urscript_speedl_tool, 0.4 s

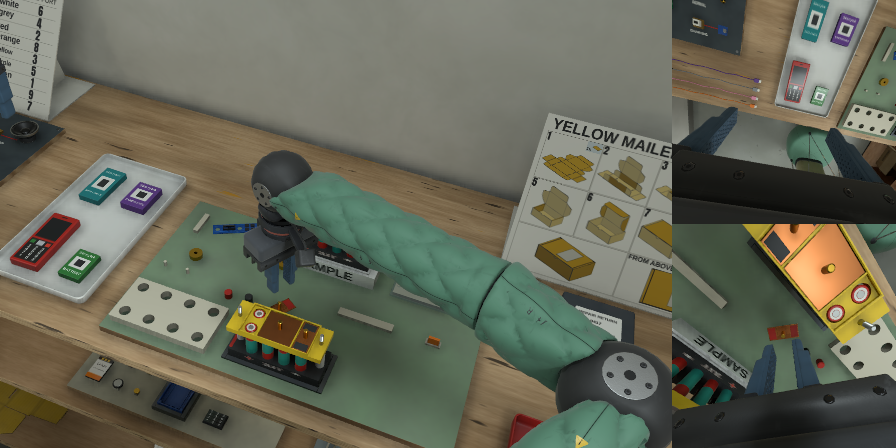R -33 791 692, 0 100 -1, -77 0 -64, 22. L -516 577 841, 0 100 0, 94 0 -33, 110. Camera 1689, 5 69 72, 100 -7 0

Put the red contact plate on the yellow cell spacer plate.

speedl(in_tool([-0.010, -0.008, 0.096, 0.00, 0.00, 0.01]), a=5) # right
rq_move(205) # right
speedl(in_tool([0.001, 0.000, 0.000, 0.00, 0.00, 0.00]), a=5) # left
rq_move(0) # left
